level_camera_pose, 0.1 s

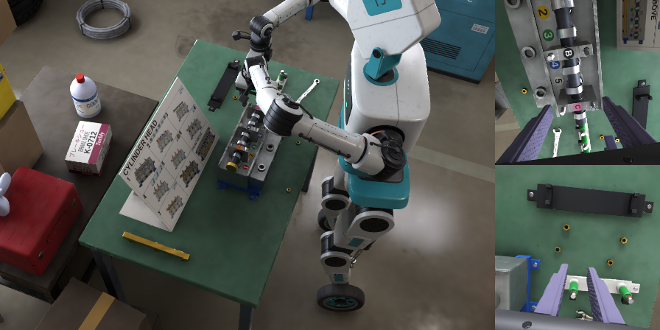R 101 1606 1467, 0 100 1, 39 0 92, 32. L 98 1539 1280, 8 97 22, -94 0 34, 83. Base. Camera 2517, 3 83 56, 100 -4 0
R525901617500600501539500592032 L525885570508597522406500534083 B500500500

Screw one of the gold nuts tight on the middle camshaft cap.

R521909612500600500530500595032 L525879566508598520406500534043
